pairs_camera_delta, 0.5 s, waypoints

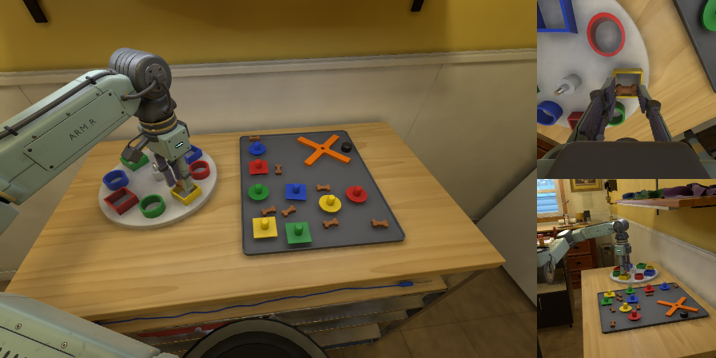R -206 2 565, 0 70 71, 82 40 -40, 34. Base. Head -7 45. Camera 1347, 0 -70 -71

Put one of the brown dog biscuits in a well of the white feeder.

position x=+3 y=+3 z=+3 rotation rx=+0.1 ry=-0.1 rz=+0.1 grip=-3 | base forward=+0 left=+0 turn_left=+0.0
